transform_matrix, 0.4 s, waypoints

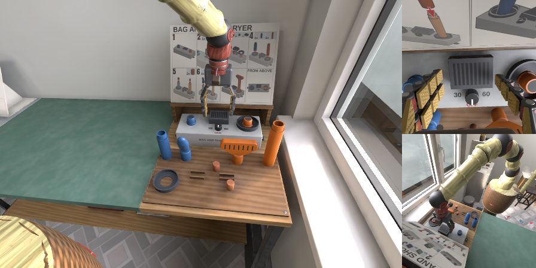R 768 -140 90, -1 0 -100, 31 -95 0, 88. Base. Camera 182 -359 517, 67 34 -66, 42 -91 -5
matrix: 0.952 0.305 -0.011 0.768 0.305 -0.952 -0.003 -0.140 -0.012 0.000 -1.000 0.090; gripper: 0.088
base: 0.000 0.000 0.000

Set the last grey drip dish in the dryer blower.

matrix: 0.952 0.305 -0.005 0.634 0.305 -0.952 -0.004 -0.110 -0.006 0.003 -1.000 0.135; gripper: 0.104
